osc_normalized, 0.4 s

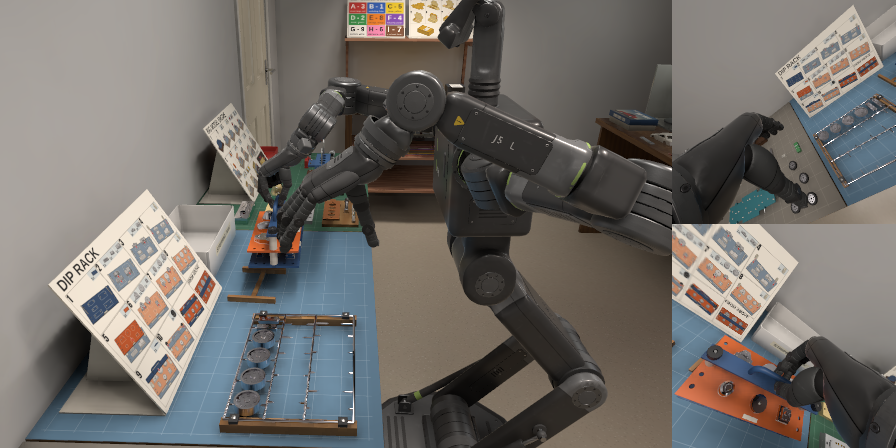R 466 -68 202, 0 0 -100, 100 -2 0, 3, tips 14 37 124, 24 54 126, 6 56 125, -10 42 56, -22 41 51. L 305 473 370, 0 0 -100, -100 0 0, 96, tips 15 12 123, 21 -106 124, 4 -106 125, -13 -107 122, -28 -104 102. Base. Camera 274 1121 687, 3 -91 -42, -100 -4 0

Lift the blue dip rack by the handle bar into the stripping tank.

[0.404, -0.119, 0.147, -0.002, 0.008, 0.015, 1.00, 0.000, 0.000, 0.000, 0.000, 0.000, 0.000, 0.000, 0.000, 0.000, 0.000, 0.000, 0.000, 0.000, 0.000, 0.000, 0.000, 0.000, 0.000, 0.000, 0.000, 0.000, -1.00, 0.000, 0.000, 0.000, 0.000, 0.000, 0.000, 0.000, 0.000, 0.000, 0.000, 0.000, 0.000, 0.000, 0.000, 0.000, 0.000, 0.000, 0.000]
